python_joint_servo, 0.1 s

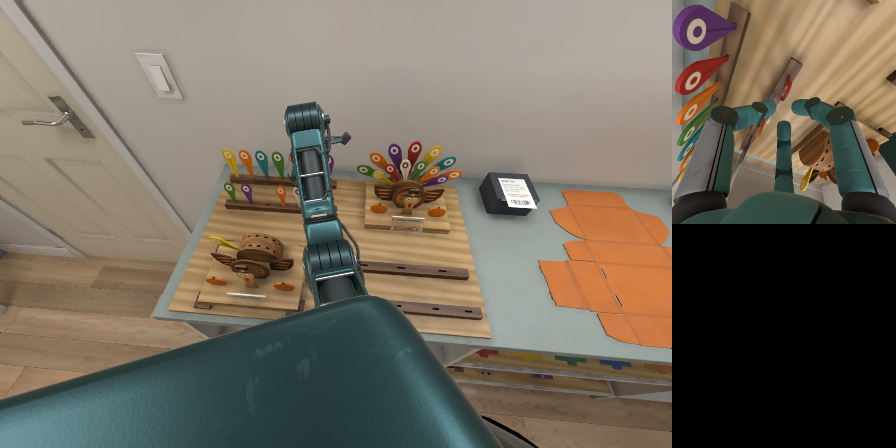R joints -85 52 78 -8 -90 -165, 136 588 139, -6 5 -100, -37 -93 -2, 22, tips 0 -20 152, 17 10 153, -17 10 153. Torso joints 621. Base. Head 73 54. Camera 52 71 657, 17 57 -80, 96 -29 0
arm.servo_j([-1.485, 0.911, 1.367, -0.134, -1.566, -2.873])
arm.gripper.move(0.022)
arm.move_thumb(0.000, -0.020, 0.152)
arm.move_index(0.017, 0.010, 0.153)
arm.move_middle(-0.017, 0.010, 0.153)
torso.move(0.621)
base.move(0.000, 0.000, 0.000)
head.move(1.280, 0.935)

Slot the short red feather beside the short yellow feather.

arm.servo_j([-1.461, 0.872, 1.367, -0.112, -1.515, -2.880])
arm.move_thumb(0.000, -0.020, 0.153)
arm.move_middle(-0.017, 0.009, 0.153)
